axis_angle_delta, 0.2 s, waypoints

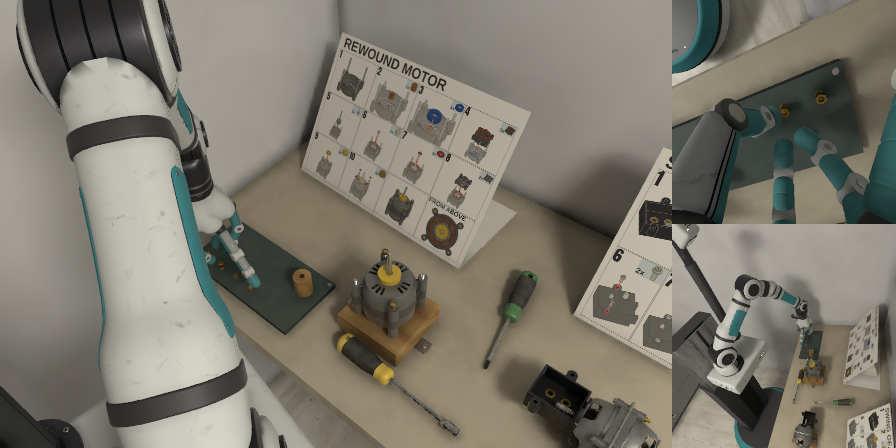R 271 506 62, 0 0 -100, 92 40 0, 18, tips 0 -17 147, 112 -36 129, 10 14 147, -10 13 147, -113 -36 129. Base. Camera 70 -178 817, 39 57 -73, 79 -61 -6

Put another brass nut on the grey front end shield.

position: 0.1 0.0 -1.1; gripper: 1.9; thumb: 0.0 -0.1 0.0; index: 0.0 0.0 0.0; middle: 0.0 0.0 0.0; ring: 0.0 0.0 0.0; little: 0.0 0.0 0.0
base: 0.0 0.0 0.0
